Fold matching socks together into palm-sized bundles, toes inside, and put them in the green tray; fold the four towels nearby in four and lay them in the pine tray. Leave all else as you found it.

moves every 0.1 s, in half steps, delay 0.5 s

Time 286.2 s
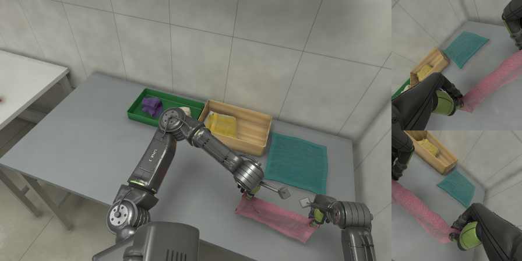C548 R603705337494599487529514595001t516530624i521547624m504545624r487547621l472549609e590672247 L555703358495599487451486414001t515465625i521449626m505449626r487453622l472451609e490659395

R462498490 L462498490498500501500e472480504
R453498488498500501500 L453498488e469486507
R453498488498500501500 L453498488498500501500e473496508
R456500490 L456500490
R457500489496500501500 L456500490499498502500
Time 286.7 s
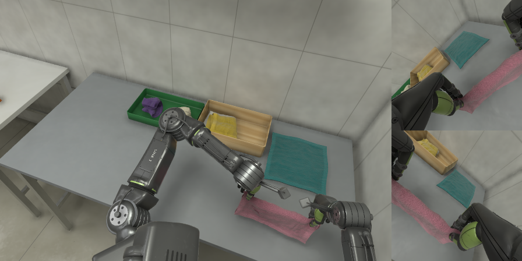C548 R603705337494599487529514595001t516530624i521547624m504545624r487547621l472549609e590672247 L555703358495599487452486414001t515465625i521449626m505449626r487453622l472451609e490659395

R456502490 L455500488497500503500
R456502490497498503500 L457502487496500501500
R461508486495498504500 L461508486494500502500
R467516487492500502500 L467516487493500504500
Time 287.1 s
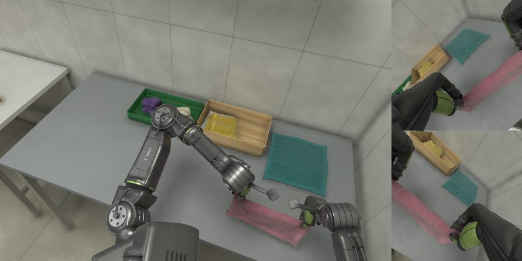C548 R593705336494599486529515594001t516530624i521547624m504545624r487547621l472549609e590671245 L546703356495599486451485414001t515465625i521449626m505449626r487453622l472451609e484656396

R481528491490500503500 L480530489491500505500
R495538497491500505500 L493538496489500505500
R505538511491500505500 L503538512489500505500
R511532524491500505500 L512532526491500505500
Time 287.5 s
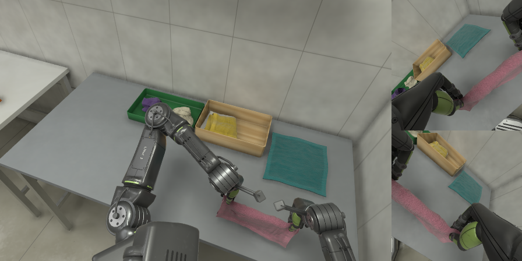C548 R584706334493599484529517594001t516530624i521547624m504545624r487547621l472549609e590670244 L537704354494599484452483414001t515465625i521449626m505449626r487453622l472451609e478657398

R511526530491500505500 L513528532493500504500
R513524532492500502500 L511526532492500502500
R513526532494500502500 L510526528492500502500
R513528530494500502500 L510528528495500504500e485514506
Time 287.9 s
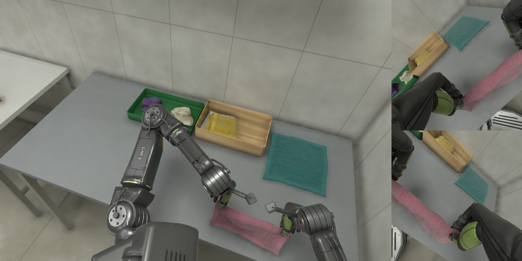C548 R580712332491597478528524593001t516530624i521547624m504545624r487547621l472549609e590673245 L532710352491597477453476415001t515465625i521449626m505449626r487453622l472451609e476661400

R514530527494500502500 L512530528497500503500e489514505
R514530527494500502500 L512530528496500501500e491524505
R512530528495500504500 L512530528494500502500e488530508
R512530528496500501500 L510530528494500502500
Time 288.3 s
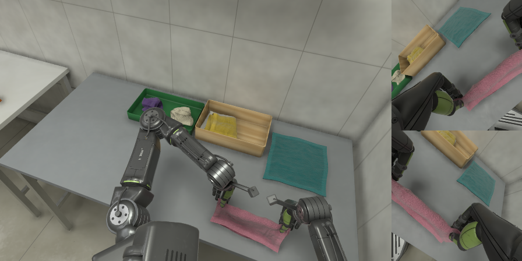C548 R582719338488595471527531591001t516530624i521546624m504545624r487547621l472549609e588675254 L535717358488595471454469417001t515465625i521449626m505449626r487453622l472451609e472667403

R512530526496500501500 L510532526494500502500
R511532524494500502500 L511532524494500502500
R511532524496500501500 L509532524496498501500
R512532526496500501500 L509534524496498501500
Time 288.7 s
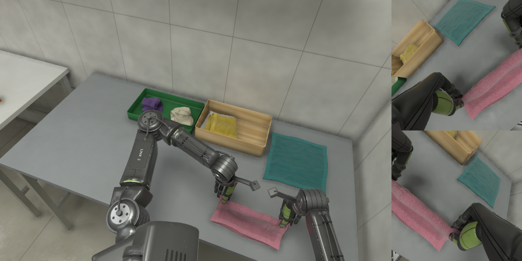C548 R585726345486593467527536589001t516530624i521546624m504545624r487547621l472549609e585679263 L537724365486593467454464419001t515465625i521449626m505449626r487453622l472451609e469671404

R512530528496500501500 L510530526496500501500
R513526530496500501500 L512524528497500503500
R511516524t503534485 L509516524496500501500
R509506518498500501500 L507508517498500501500
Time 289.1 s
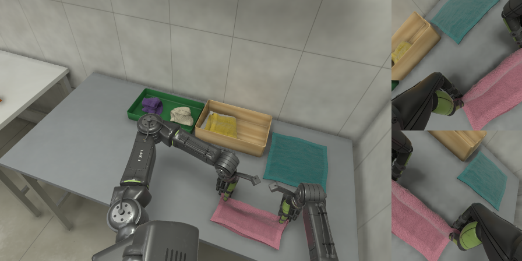C548 R588733351484591462526541588000t516530624i521546624m504545624r487547621l472549609e581682272 L540731371484591462455459421001t515465625i521449626m505449626r487453622l472451609e468676405

R509502516 L506504513498500501500
R505502509e429496558 L505502509
R502500499499500498500e461498530
R500498494
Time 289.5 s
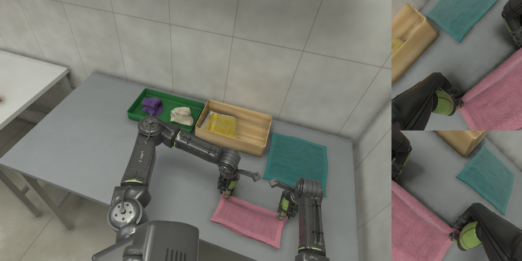C548 R590740357483590459525544586000t516530624i521546624m504545624r487547621l472549609e573685283 L543738377483590459456456422000t515465625i521449626m505449626r487453622l472451609e468679405

hold
hold
hold
hold
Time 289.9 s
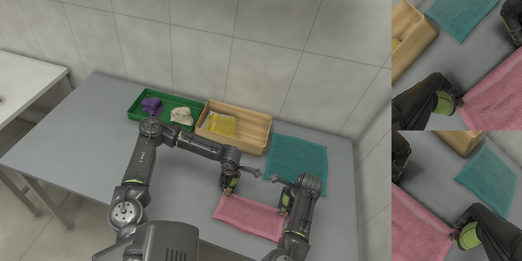C548 R592742361482589458525545586000t516530624i521546624m504545624r487547621l472549609e559685295 L544740381482589458456454423000t515465625i521449626m505449626r487453622l472451609e468680405

R498498494
hold
hold
R498496494502500499500t503531487i498486493m500495497r500502500l500502500e526502482 L500498500502500499500t504466484i498517492m500507495r500498500l500498500
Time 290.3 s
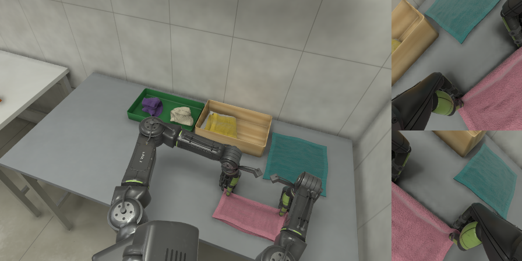C548 R592742361482589458525545586000t516530624i521546624m504545624r487547621l472549609e558685296 L544740381482589458456454423000t515465625i521449626m505449626r487453622l472451609e468680405

R498496494504500499500t501518495i500499499m500506500r500508501l499507501e545502467 L500496500506500498500t502482493i499504497m499498498r500492500l499492501
R500496494506500498500t499502500i500514502m500514501r499520502l499518501 L500496500508500498500t500502498i500489500m499489499r499480502l499483501
R499496496508500498500t499495500i500518501m500517501r500515500l500518500 L500494500507500496500t499510499i499485500m500489499r500486500l500481500
R498494501510500497500i499519500m501514500l501514499 L501494502507500496500t500513500i500484499m500486500r501492499
R499494504510500497500m500511500r501505499 L501494504509500495500i500490499m500491501r501495499
